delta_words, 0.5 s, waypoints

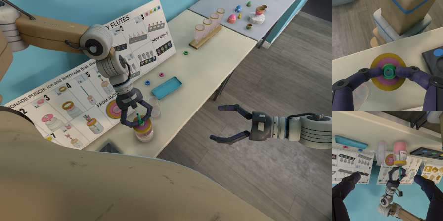R 176 453 196, -81 50 32, -37 0 -93, 99, tips 0 -58 146, 0 57 146. L -95 521 223, 29 85 -44, -84 0 -55, 19, tips 0 20 130, 0 -16 131. Base. Camera 662, 0 88 47, 100 0 0

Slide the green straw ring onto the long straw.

R right 0 tipaway 0 open 1t500500500i500500500 L up 1 open 7t500504500i500495500 B500500500
